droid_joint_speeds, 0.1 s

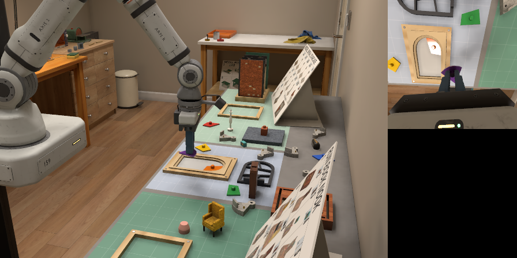R joints -15 34 111 0 36 8, 536 131 97, -1 -1 -100, 13 -99 0, 10. Torso joints 499. Base. Camera 847 -931 580, -25 90 -36, 96 27 0

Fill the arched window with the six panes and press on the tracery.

[-0.31, 0.38, -0.62, -0.04, 0.25, -0.55, 1.00, 0.000, 0.000, 0.000, 0.00]
